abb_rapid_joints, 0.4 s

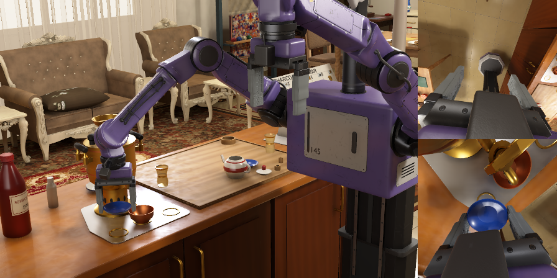R joints 136 16 -14 84 13 -58 125, 539 -431 1016, 0 0 -100, -78 63 0, 79. L joints 139 -3 20 23 57 -159 81, 560 169 1409, 0 0 -100, 0 -100 0, 94. Torso joints 825. Base. Camera 1405 888 1684, -65 -70 -29, -73 69 -3
T_ROB_R: MoveAbsJ [136.0,16.5,-14.1,83.8,13.4,-58.3,124.6], vmax, fine, tool0;
T_ROB_R: g_MoveTo 78.8;
T_ROB_L: MoveAbsJ [139.4,-2.9,20.1,23.3,57.2,-158.7,81.0], vmax, fine, tool0;
T_ROB_L: g_MoveTo 94.0;
Set_torso [824.8];
Set_base [0.0,0.0,0.0];

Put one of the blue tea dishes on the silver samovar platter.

T_ROB_R: MoveAbsJ [134.7,16.7,-14.0,83.5,13.2,-56.8,124.0], vmax, fine, tool0;
T_ROB_R: g_MoveTo 76.0;
T_ROB_L: MoveAbsJ [139.4,-2.8,20.1,23.3,57.2,-158.7,81.0], vmax, fine, tool0;
Set_base [-0.2,0.0,0.0];
